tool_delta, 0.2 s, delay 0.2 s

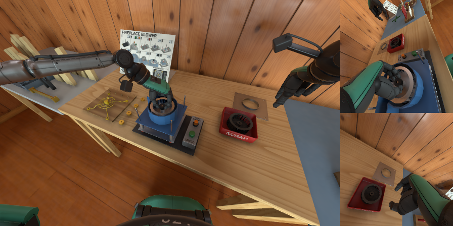R 350 252 275, 0 100 0, 62 0 78, 20, tips 15 23 125, 15 71 126, 6 43 74, -10 40 66, -21 39 60. L -37 342 341, 0 100 2, -100 0 -9, 16, tips 16 -31 124, 25 -63 125, 6 -62 125, -10 -42 56, -22 -41 51. Base. Head 4 41. Camera 481, -1 75 66, 100 1 0

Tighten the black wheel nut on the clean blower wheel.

R500500500500500500499t500499500i500500500m500500501r500500500l500500500 L499501501501501603485t498484494i497510497m500509496r500500500l500500500 B500500500
